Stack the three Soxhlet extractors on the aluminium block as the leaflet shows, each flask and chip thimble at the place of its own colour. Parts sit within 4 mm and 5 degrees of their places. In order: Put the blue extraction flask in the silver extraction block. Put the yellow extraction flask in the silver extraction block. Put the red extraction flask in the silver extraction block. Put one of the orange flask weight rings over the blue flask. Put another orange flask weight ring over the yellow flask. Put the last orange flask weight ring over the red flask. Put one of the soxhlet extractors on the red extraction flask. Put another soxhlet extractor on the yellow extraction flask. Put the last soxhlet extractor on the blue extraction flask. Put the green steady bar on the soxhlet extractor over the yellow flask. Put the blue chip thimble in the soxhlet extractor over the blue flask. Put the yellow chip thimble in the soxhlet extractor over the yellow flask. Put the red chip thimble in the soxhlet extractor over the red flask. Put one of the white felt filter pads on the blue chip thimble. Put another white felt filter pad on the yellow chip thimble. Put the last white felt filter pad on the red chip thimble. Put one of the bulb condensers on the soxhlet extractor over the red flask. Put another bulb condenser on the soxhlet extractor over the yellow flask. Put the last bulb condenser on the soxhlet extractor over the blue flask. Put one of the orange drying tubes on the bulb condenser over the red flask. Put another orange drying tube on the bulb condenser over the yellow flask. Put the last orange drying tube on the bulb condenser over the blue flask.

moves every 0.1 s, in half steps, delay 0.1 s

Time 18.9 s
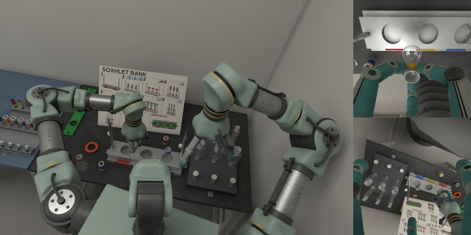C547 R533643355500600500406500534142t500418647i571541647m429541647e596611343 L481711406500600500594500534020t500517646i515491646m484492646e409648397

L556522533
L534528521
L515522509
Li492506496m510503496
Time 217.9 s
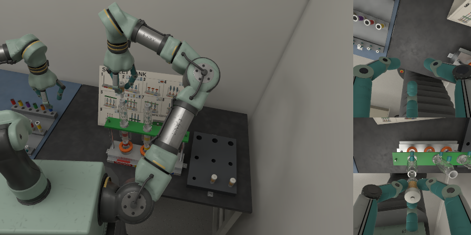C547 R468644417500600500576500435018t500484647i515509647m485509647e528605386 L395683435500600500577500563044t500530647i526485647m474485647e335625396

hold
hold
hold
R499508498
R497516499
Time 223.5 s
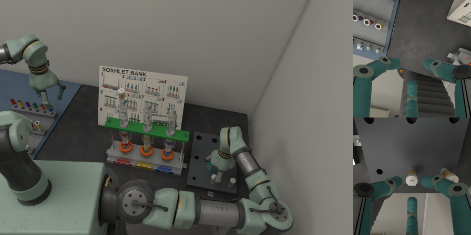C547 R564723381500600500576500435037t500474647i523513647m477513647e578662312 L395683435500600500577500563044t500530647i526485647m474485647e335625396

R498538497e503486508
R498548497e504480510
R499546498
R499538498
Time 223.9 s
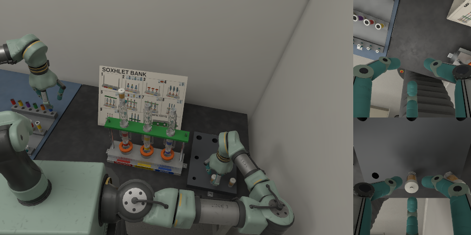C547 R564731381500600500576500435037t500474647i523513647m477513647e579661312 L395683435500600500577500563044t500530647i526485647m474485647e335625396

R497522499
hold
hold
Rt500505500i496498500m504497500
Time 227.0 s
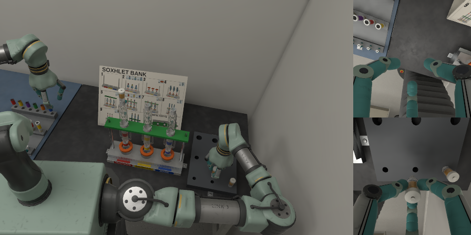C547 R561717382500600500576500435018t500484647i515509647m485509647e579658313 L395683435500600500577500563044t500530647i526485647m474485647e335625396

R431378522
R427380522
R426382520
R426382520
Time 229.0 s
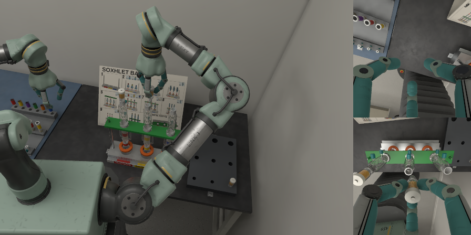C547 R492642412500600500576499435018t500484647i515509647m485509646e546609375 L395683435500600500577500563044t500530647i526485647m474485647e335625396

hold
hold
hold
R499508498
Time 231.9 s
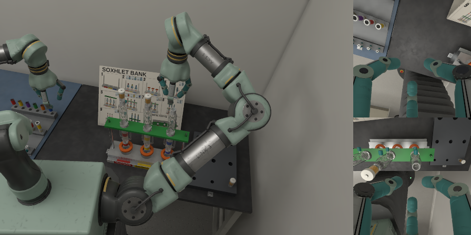C547 R514641405500600500576501435036t500474647i523513647m478513646e557610360 L395683435500600500577500563044t500530647i526485647m474485647e335625396

R606566458
R598578460
R591588460
R586594463
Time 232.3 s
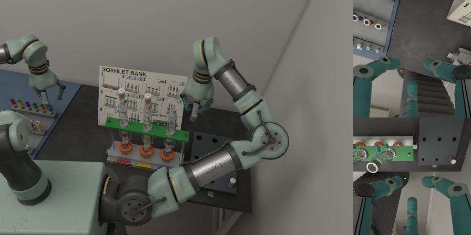C547 R533654398499600500576501435036t500474647i523513647m478513646e569621346 L395683435500600500577500563044t500530647i526485647m474485647e335625396

R581598464
R578600466
R577600464
R577600464
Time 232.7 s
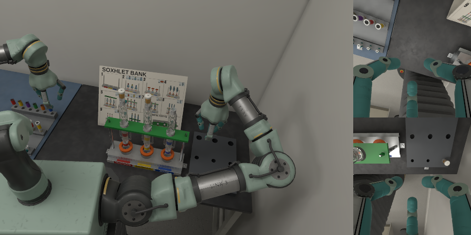C547 R548671392499600500576501435036t500474647i523513647m478513646e576637335 L395683435500600500577500563044t500530647i526485647m474485647e335625396

R577600464
R579600465
R579600465
R581600464
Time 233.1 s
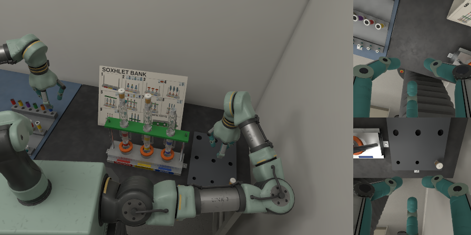C547 R562690386499600500576500435036t500474647i523513647m478513646e579653323 L395683435500600500577500563044t500530647i526485647m474485647e335625396

R579600465e495548439
R578600466
R570598468
R559594473
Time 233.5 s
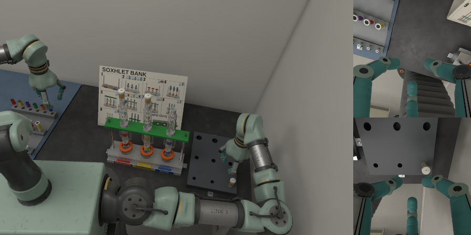C547 R576708380499600500576500435036t500474647i523513647m478513646e578663312 L395683435500600500577500563044t500530647i526485647m474485647e335625396

R540580480e496510479
R523560488e498504485
R510534494e501494497
hold
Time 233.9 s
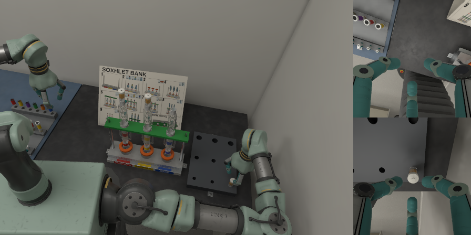C547 R584722377499600500576500435036t500474647i523513647m478513646e577666307 L395683435500600500577500563044t500530647i526485647m474485647e335625396

hold
hold
hold
R496508498
R496522498
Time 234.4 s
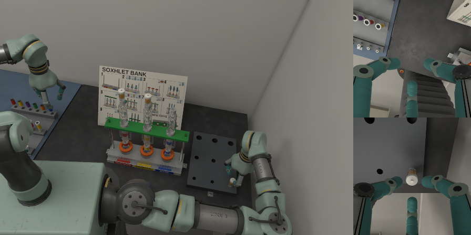C547 R584723377500600500576500435036t500474647i523513647m478513646e577666307 L395683435500600500577500563044t500530647i526485647m474485647e335625396

R496540498e501494506
R499548498e502488503
R499546498e504482510
R499538498e504482510
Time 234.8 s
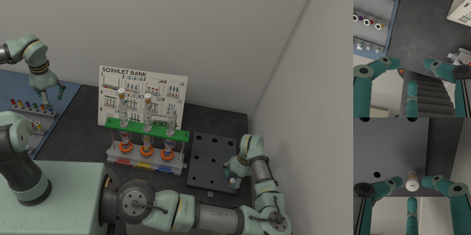C547 R584729377500600500576500435036t500474647i523513647m478513646e578665307 L395683435500600500577500563044t500530647i526485647m474485647e335625396

R498522497
hold
hold
Rt500505500i496498500m503498500
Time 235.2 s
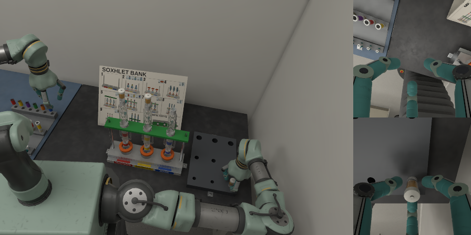C547 R584735377500600500576500435036t500474647i523513647m478513646e578663308 L395683435500600500577500563044t500530647i526485647m474485647e335625396

R497496499t500506500i495497500m504497500
Rt500506500i495497500
Rt500506500i495497500m504498500
Rt500506500i495497500m504498500
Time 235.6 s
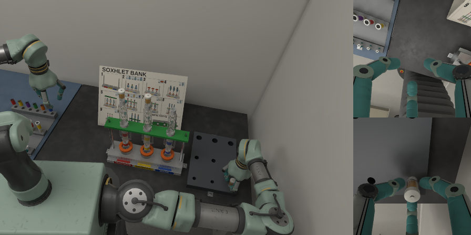C547 R584735377500600500576500435027t500479647i519511647m481511646e578663308 L395683435500600500577500563044t500530647i526485647m474485647e335625396

Rt500506500i495497500m504498500
Ri497499499m504498500
Rt500503498i496498498m502499499
Rt500506497i492495496m506496497
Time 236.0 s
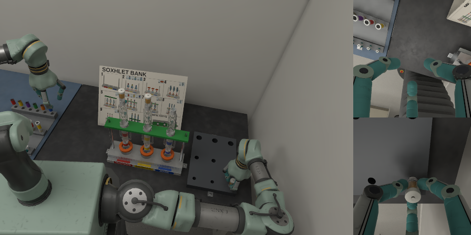C547 R584735377500600500576500435019t500484648i516509648m484510647e578663308 L395683435500600500577500563044t500530647i526485647m474485647e335625396

Rt500506497i491494496m507495496
Rt500505498i493495497m506496497
Rm506497497
hold
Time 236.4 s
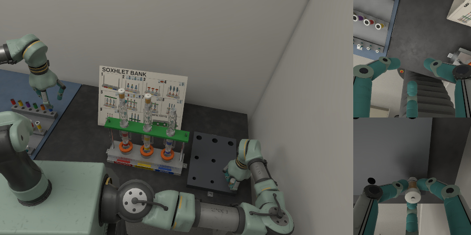C547 R584735377500600500576500435018t500485647i515509647m484509647e578663308 L395683435500600500577500563044t500530647i526485647m474485647e335625396

hold
R498480497
R498462497
R496440498
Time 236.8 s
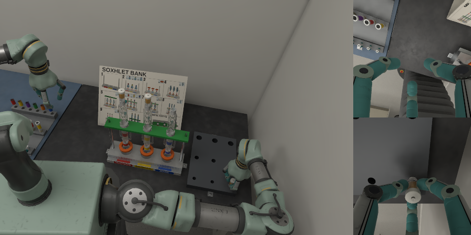C547 R584734377500600500576500435018t500485647i515509647m484509646e578663308 L395683435500600500577500563044t500530647i526485647m474485647e335625396

R491424501
R481406507
R468390513e504484521
R454378521e506480532
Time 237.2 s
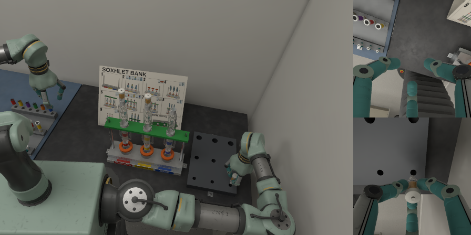C547 R583723378500600500576500435018t500485647i515509647m484509646e578661307 L395683435500600500577500563044t500530647i526485647m474485647e335625396

R446374524t500506497i492495496m507496497e507474545
R442376524t500507497i491495495e507468552
R439378526m508496496
R438380525
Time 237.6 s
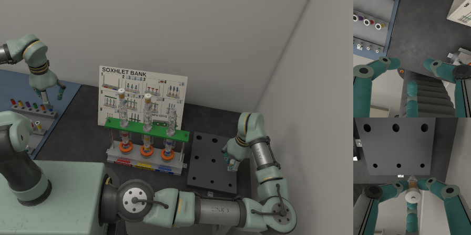C547 R574702382500600500576500435018t500485647i515509647m484509646e579658313 L395683435500600500577500563044t500530647i526485647m474485647e335625396

R436380526
R436380526
R436382526
R443398521
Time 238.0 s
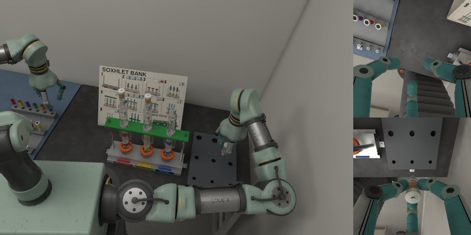C547 R564681387500600500576500435017t500485647i515509647m484509646e579651324 L395683435500600500577500563044t500530647i526485647m474485647e335625396

R451416516t500505498i494496497m505497498
R461430513
R456428513i493496497
R443416519
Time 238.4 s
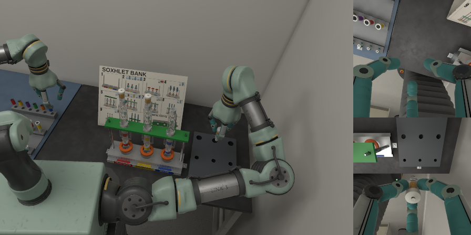C547 R555665391500600500576500435018t500485647i515509647m484509646e577641334 L395683435500600500577500563044t500530647i526485647m474485647e335625396

R428404528e467404549
R413402535e456394553
R404410538e448396556
R393428543e443410564
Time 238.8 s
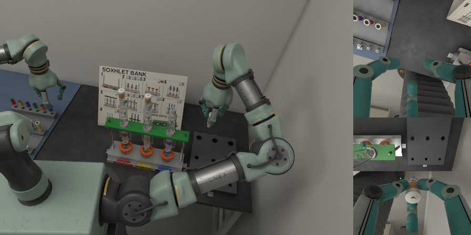C547 R544650396500600500576500435018t500485647i515509647m484509646e572625341 L395683435500600500577500563044t500530647i526485647m474485647e335625396

R389450545e443430571
R389476545e446458580
R402498540t500506497i492495496m507496496
R425514530i491494496m508496496
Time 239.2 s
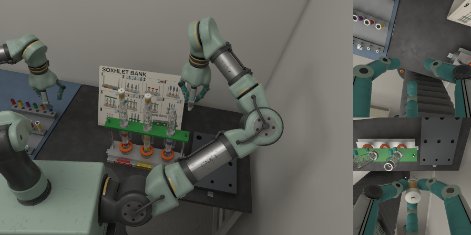C547 R525641404500600500576500435018t500485647i515509647m484509646e562612352 L395683435500600500577500563044t500530647i526485647m474485647e336625396

R452518518i492495496m507496497
R476512508t500504498i493496497m505497498
hold
R498498497
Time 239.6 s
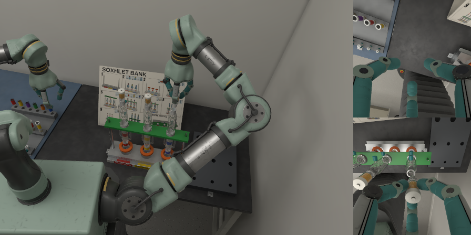C547 R515644408500600500576500435018t500485647i515509647m484509646e558612361 L395683435500600500577500563044t500530647i526485647m474485647e335625396

Rt500505498
hold
R497502499
R497510502
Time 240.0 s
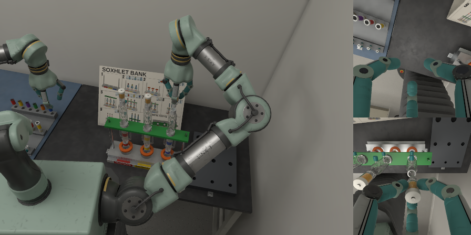C547 R515644408500600500576500435018t500485647i515509647m484509646e559613361 L395683435500600500577500563044t500530647i526485647m474485647e335625396

R497518502
R498524501
R499526498
R498530497
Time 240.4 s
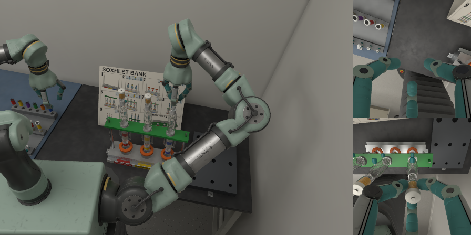C547 R515647409500600500576500435018t500485647i515509647m484509646e559615362 L395683435500600500577500563044t500530647i526485647m474485647e335625396

R498526497
R498516497
R499506498
hold
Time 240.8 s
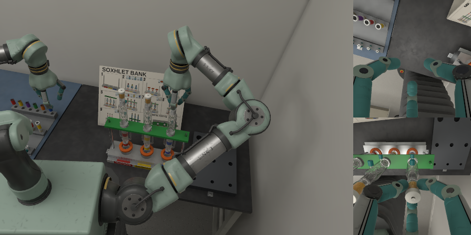C547 R515652409500600500576500435018t500485647i515509647m484509646e561618362 L395683435500600500577500563044t500530647i526485647m474485647e335625396

hold
Rt500503499i496498498m503498499
R498496497t500501500i499500500m501500500
Rt500499500i501501500m499501500
R498494497t500497500i502501500m498501500
R498478497t500496500i503502500m497502500
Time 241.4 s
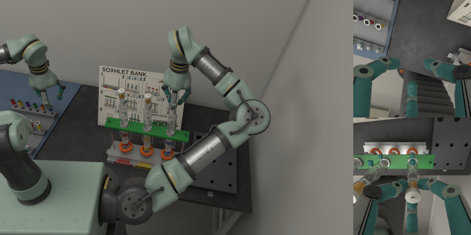C547 R515652409500600500576500435021t500483647i516509647m483510647e561618362 L395683435500600500577500563044t500530647i526485647m474485647e335625396

R498460497t500493500i505503500m495503500
R495440496t500492500i506503500m495503500
R493428493
R479414478
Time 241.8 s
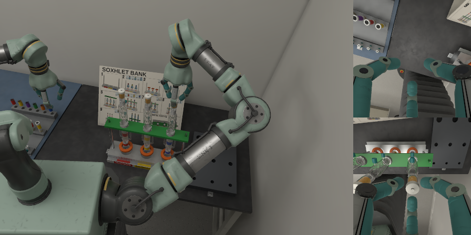C547 R514645409500600500576500435034t500475647i521512647m478513647e559614361 L395683435500600500577500563044t500530647i526485647m474485647e335625396

R464406461e463428483
R445404442e459424479
R433406431
R428416425
